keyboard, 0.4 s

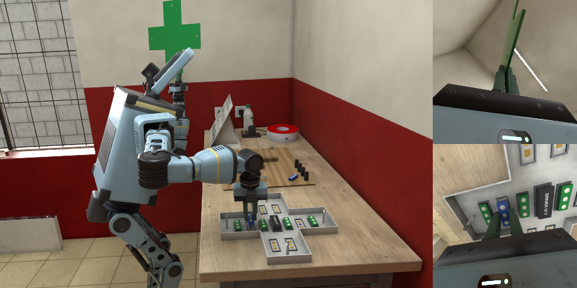R 91 591 952, 0 100 -1, 100 0 3, 19. L -227 158 1843, 5 -100 6, -57 -8 -82, 4. Base. Camera 635, -1 32 95, 100 5 0

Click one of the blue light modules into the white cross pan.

R> f14 s1 x19 L> x4
